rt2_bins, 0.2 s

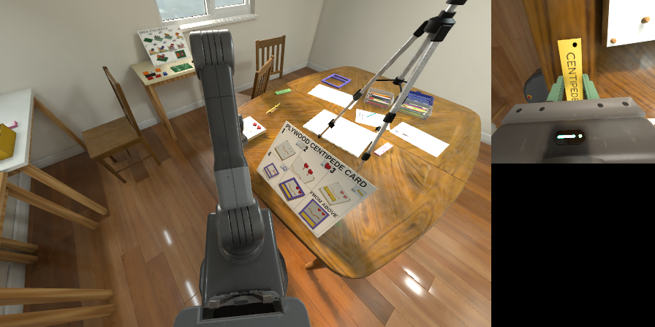R 530 -6 14, 0 0 -100, 50 -87 0, 35. Base. Camera -93 -5 725, 61 -5 -79, -8 -100 0

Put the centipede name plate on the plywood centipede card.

0 129 128 149 128 128 128 197 128 128 128
